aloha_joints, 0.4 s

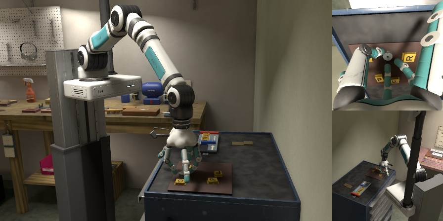R joints 11 58 78 0 45 -75, 680 -120 36, -1 0 -100, 45 89 0, 36, tips 0 -26 147, 112 -36 130, 15 21 147, -15 21 146, -112 -37 129. Torso joints 888. Camera 1315 -916 475, -64 73 -22, 75 66 -3
[0.194, 1.009, 1.356, 0.005, 0.781, -1.304, 0.23, 0.000, -0.026, 0.147, 0.112, -0.036, 0.130, 0.015, 0.021, 0.147, -0.015, 0.021, 0.146, -0.112, -0.037, 0.129, 0.888]

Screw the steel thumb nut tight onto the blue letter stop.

[0.195, 1.031, 1.349, 0.005, 0.767, -1.304, 0.18, 0.000, -0.022, 0.147, 0.113, -0.036, 0.130, 0.013, 0.017, 0.147, -0.013, 0.018, 0.146, -0.112, -0.036, 0.129, 0.888]
